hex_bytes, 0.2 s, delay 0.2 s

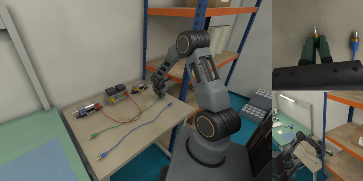R 183 549 807, 27 93 25, 72 -2 -70, 13. Base. Camera 1383, 0 53 85, 100 1 0

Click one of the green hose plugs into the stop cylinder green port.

8477E775C8AA81165DFF0800800800
